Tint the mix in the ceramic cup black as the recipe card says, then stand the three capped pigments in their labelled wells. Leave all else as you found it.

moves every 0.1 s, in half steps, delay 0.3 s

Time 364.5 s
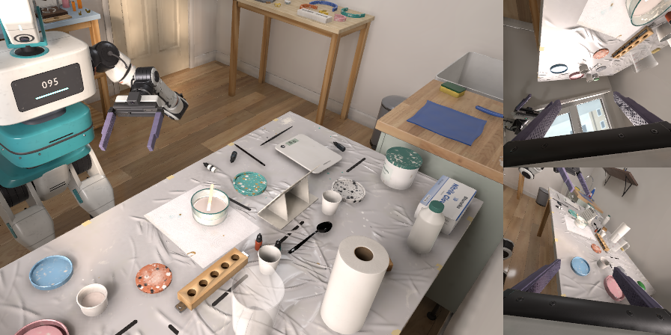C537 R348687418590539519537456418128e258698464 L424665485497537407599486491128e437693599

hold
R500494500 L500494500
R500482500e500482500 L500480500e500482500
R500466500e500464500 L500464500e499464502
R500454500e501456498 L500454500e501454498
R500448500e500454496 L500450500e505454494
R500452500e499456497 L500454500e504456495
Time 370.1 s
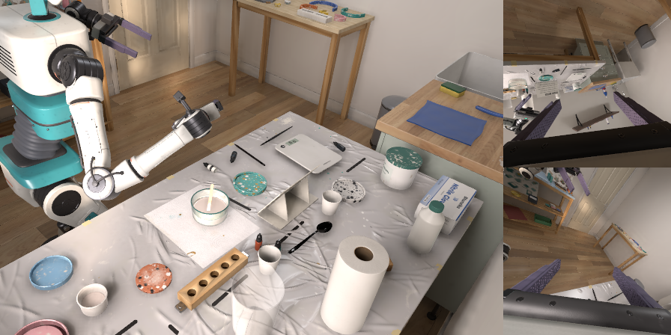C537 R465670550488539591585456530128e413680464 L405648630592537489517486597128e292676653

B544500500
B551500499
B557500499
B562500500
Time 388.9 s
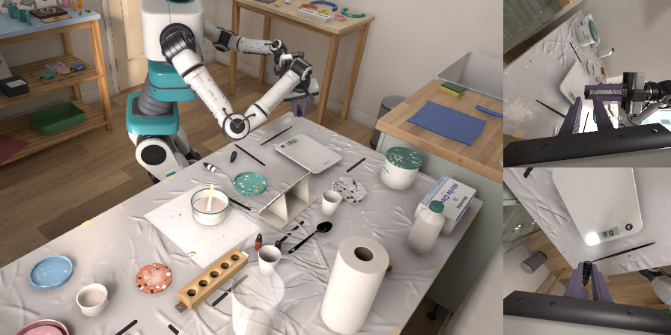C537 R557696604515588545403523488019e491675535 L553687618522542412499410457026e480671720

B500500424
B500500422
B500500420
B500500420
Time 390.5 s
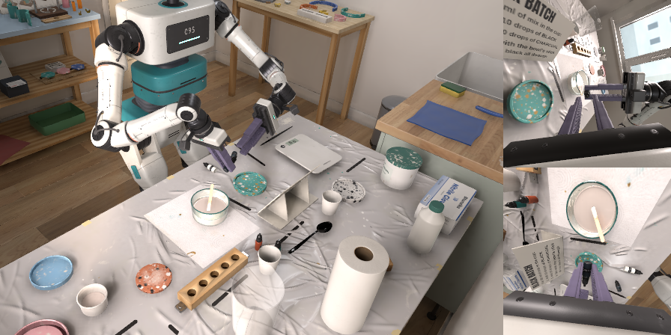C537 R491696509544588518428523566019e397675515 L500687522447542426466410473026e530670644

L502500501 B500500490
R502500501 L502500501
hold
hold
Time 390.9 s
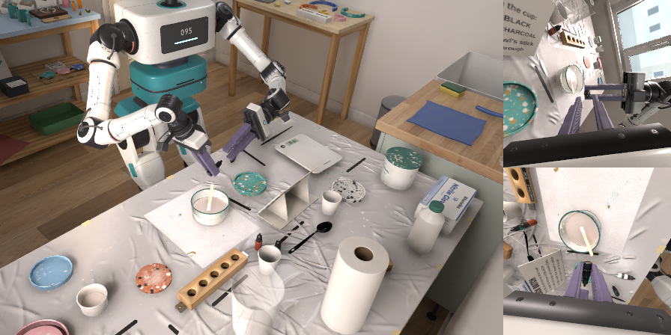C537 R482696505546588514433523571019e390675516 L492687516441542431464410476026e531670637

hold
L494504493495504496497
L487510485492506490500
L480514477489508486500
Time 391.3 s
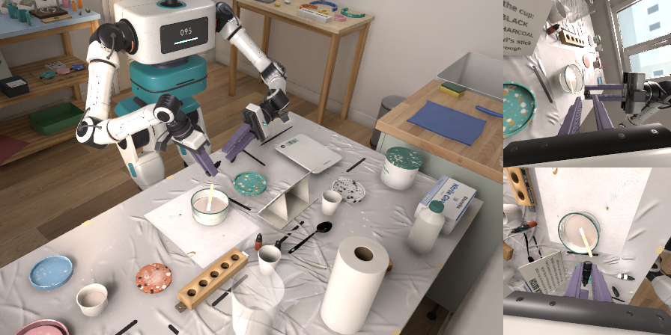C537 R482696505545588514433523571019e391675516 L492687516441542431465410476026e531670637

L477514474486510483500
L480516476486510483500
L482512481487508485500
L487508485492506490500
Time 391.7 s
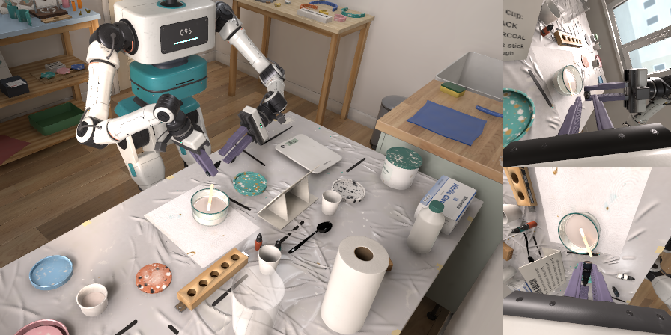C537 R482696505545588514433523571019e391675516 L488689513441542431456411484023e528671633

L492506490494504493500
hold
hold
L500500500500500500477
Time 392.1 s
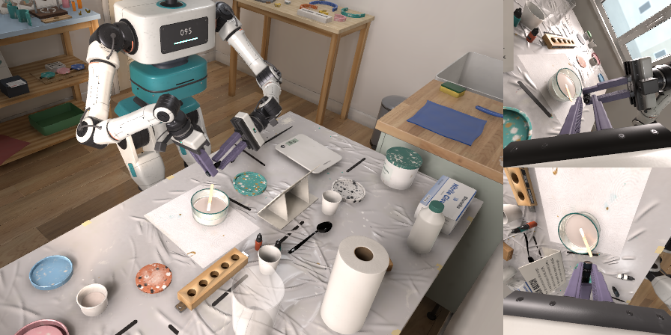C537 R482696505545588514433523571019e391675516 L485692509441542431447415494023e526672630

hold
hold
hold
hold
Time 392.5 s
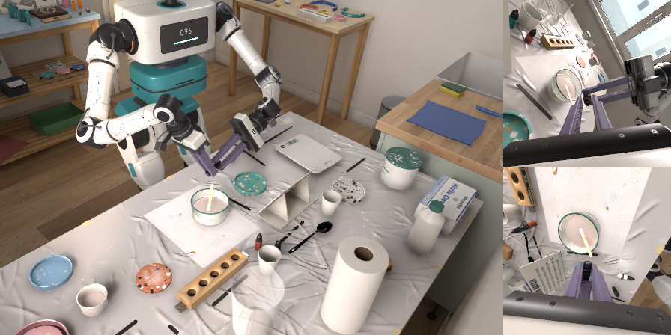C537 R482696505545588514433523571019e391675516 L485692508441542431446416496015e526672630

hold
L500500500526482530500
L500500500551464561500
L502500501559456572500
L502500501561456572500
R500500500499502497504 L500500500561456572500
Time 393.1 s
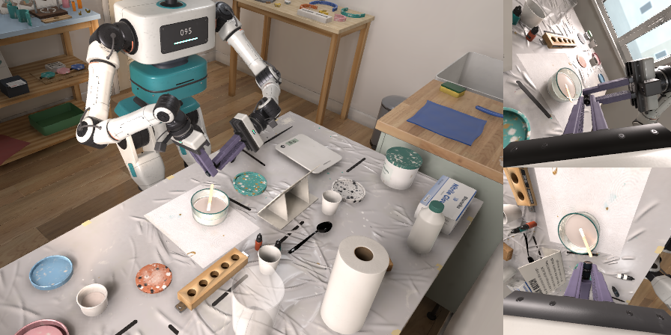C537 R482696505545588515433522571020e391675516 L485692508441542431460410480015e526672629

L500500500561456572500
L500500500561458572500
L500498500561458572500
R500500500498500499500 L500500500561456572500
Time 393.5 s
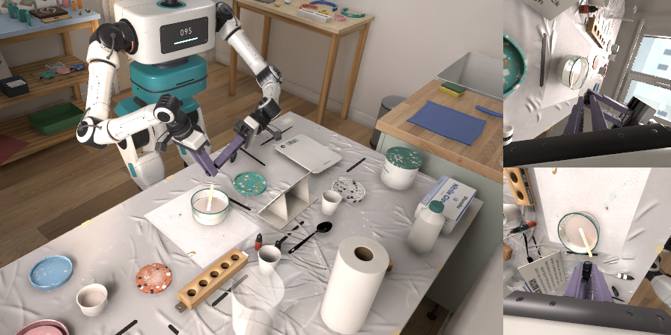C537 R482696505545588515433522571020e391675516 L485692508441542431522426437015e527671630

L502500501561456572500
L502500501561456572500
L503500499562456571500
R501500498 L501500498562456571500
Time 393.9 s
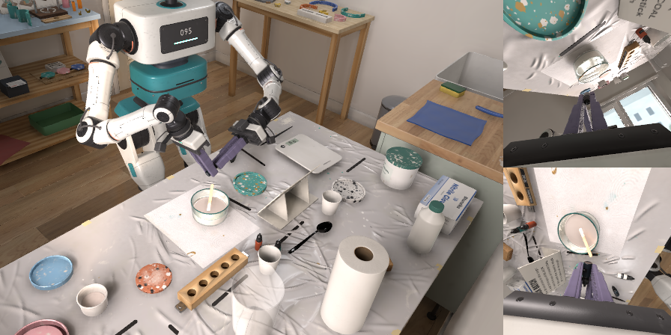C537 R482696505545588515433523571020e390675516 L485692508441541431570485431015e527670630

L502500501561456572500
L500500500561456572500e501502503
L500500500561456572500
L500500500562456571500
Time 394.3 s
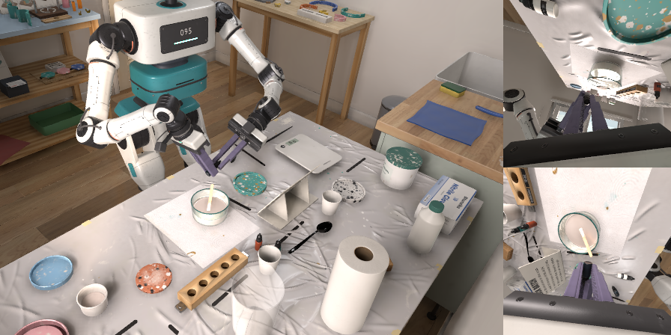C537 R482696505545588515433523571020e391675516 L485692508441542431578552465015e529669630

L500500500562456571500
L500500500561456572500
L500500500561456572500
L500500500561456572500
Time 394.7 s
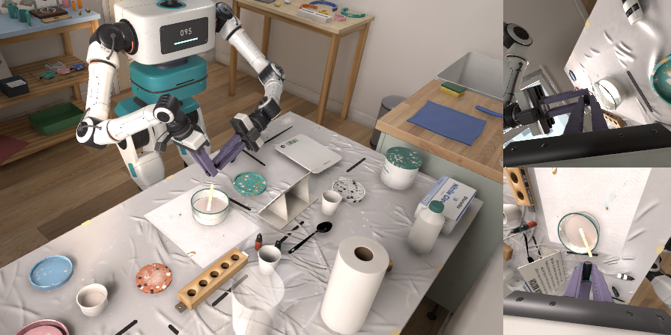C537 R482696505545588515433523571020e391675516 L485692508441542431540589520015e529668630

L500500500561456572500
L500500500561458572500
L500500500562458571500
L500500500562458571500
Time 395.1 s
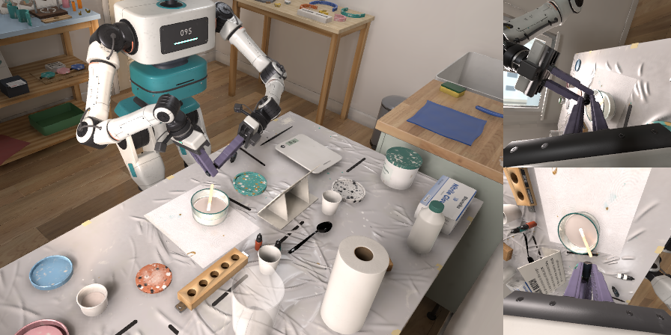C537 R482696505545588514433523571019e391675516 L485692508441541431478574563015e531666630

L500500500557460566500
L500500500536474541500
L500500500513490515500
hold
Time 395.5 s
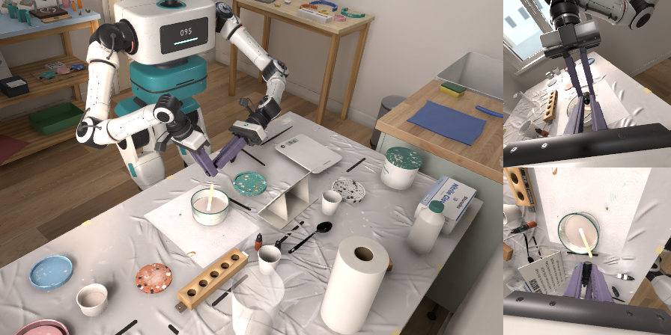C537 R482696505545588514433523571020e391675516 L485692508441542431430516570014e532664630

hold
L500500500499500502514
L500500500499500502509
L500500500502500501500
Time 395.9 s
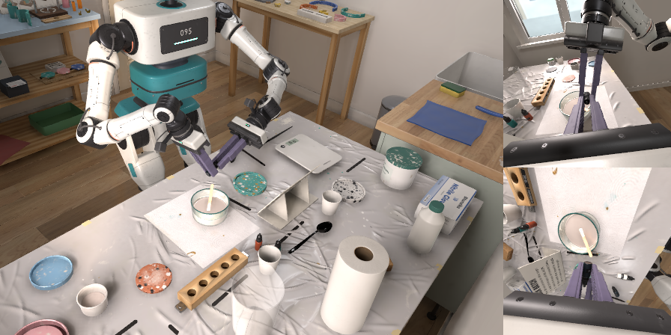C537 R482696505545588514433523571019e391675516 L485692509441542431424500565014e533663630

hold
L498500499486510483500
L498500499461526455500
L500500500445538437500
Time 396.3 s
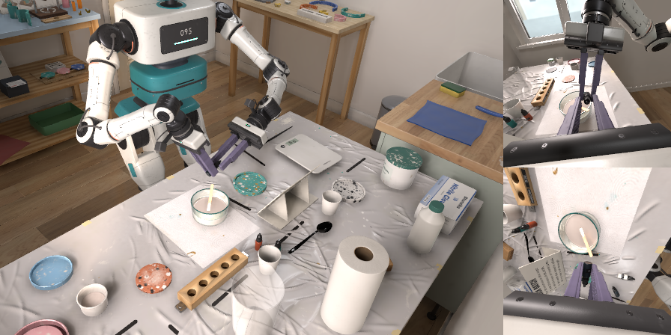C537 R482696505546588514434523571019e390675516 L485692509441542431424500565027e532663630

L500500500440542430500
L500500500441544428500
L500500500441542428500
L500500500440542430500
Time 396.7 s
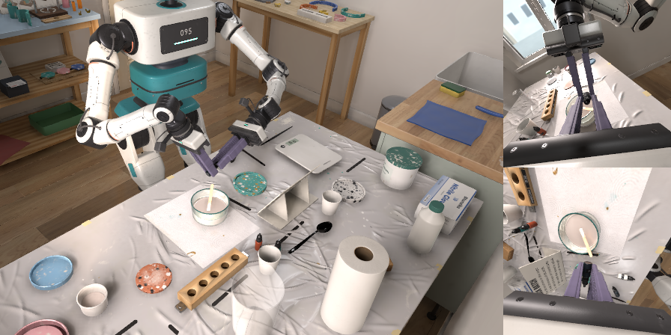C537 R482696505546588514434523571019e390675516 L485692508441542431447545572023e531665630

L500500500440544430500
L500500500438542429500
L500502500440542430500
L502500501441542428500
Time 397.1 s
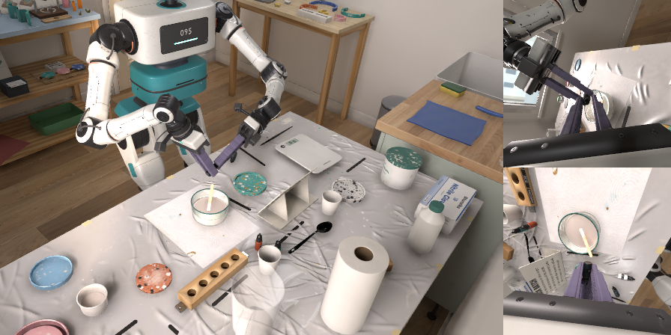C537 R482696505546588514434523571019e390675516 L485692508441542431506588548023e530667630

L500498500441542428500
L500500500440544430500
L500500500440544430500
L500500500440542430500
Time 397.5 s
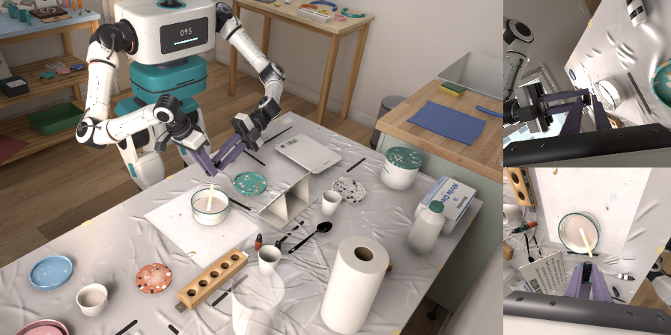C537 R482696505546588514434523571019e390675516 L485692509441542431562579496023e529668630

L498500499440542430500
L498500499440544430500
L500500500439544428500
L500500500439542428500
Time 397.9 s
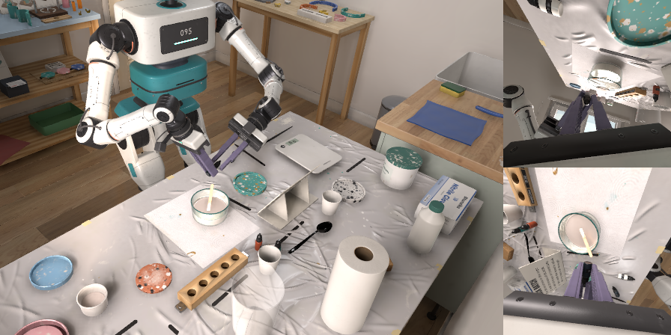C537 R482696505546588514434523571019e390675516 L485692509441542431581524446023e528670630

L500500500440542430500
L500500500440542430500
L500500500441542428500
L500500500441544428500
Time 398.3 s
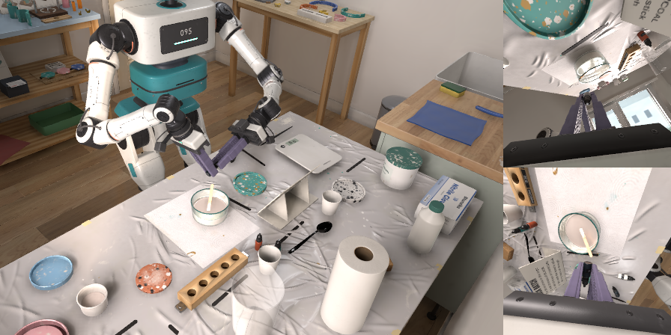C537 R482696505546588514434523571019e390675516 L485692508441542431552455428023e527671630

L500500500440544430500
L500500500440542430500
L500500500441542428500
L500500500455532446500
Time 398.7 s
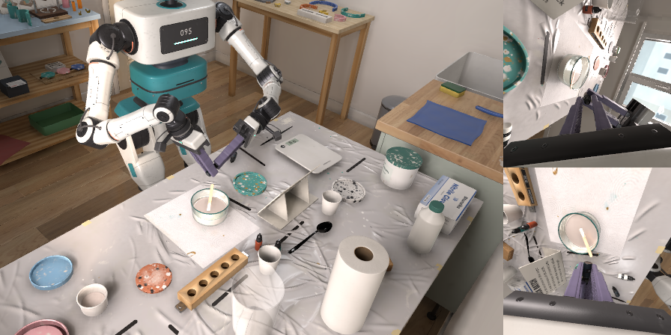C537 R482696505546588514434523571019e390675516 L485692508441542431494412452023e526671630

L500500500479516475500
hold
hold
L500500500500500500477
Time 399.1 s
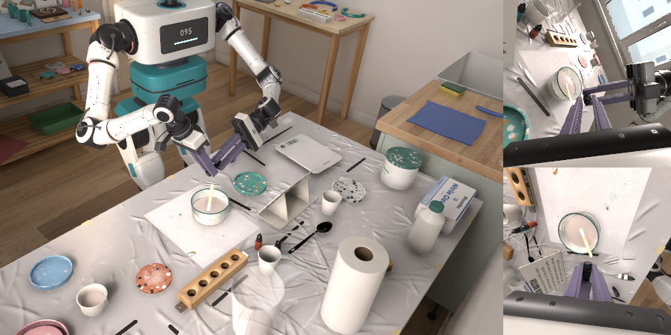C537 R482696505546588514434523571019e390675516 L485692508441542431447415494023e526672630

hold
hold
hold
hold
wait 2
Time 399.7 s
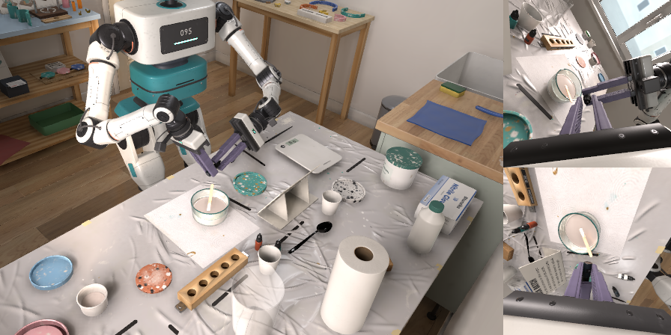C537 R482696505546588514434523571019e390675516 L485692508441542431446416496015e526672630

hold
L500500500527480532504
L500500500555462563500
L502500501563456573500
L502500501562456575500
L500500500562454575500e497502501
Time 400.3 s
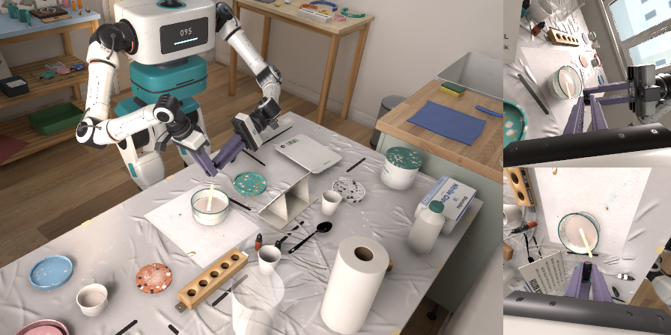C537 R482696505546588514434523571019e391675516 L485692509441542431469409471014e527671630

L500500500563454573500
L498500499563456573500
L500502500562456575500
L500500500564454576500
